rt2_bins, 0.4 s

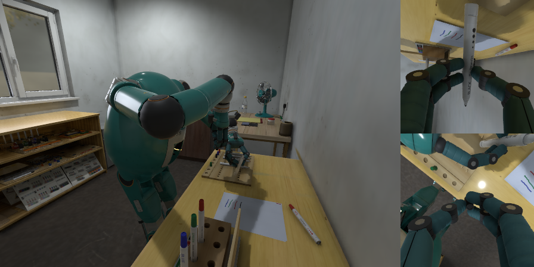R 350 -99 184, -10 20 -97, 63 -75 -22, 0, tips 0 -10 145, 12 6 147, -12 7 147. L 438 -73 104, 33 -80 -50, 92 40 -3, 7, tips 0 13 145, 12 -11 146, -12 -11 146. Base. Camera 501 -767 428, -30 91 -28, 95 32 1

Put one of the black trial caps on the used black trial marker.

0 168 78 140 139 142 87 255 128 128 128 128 128 128 128 128 128 122 92 114 105 114 119 255 128 128 128 128 128 128 128 128 128 128 128 128
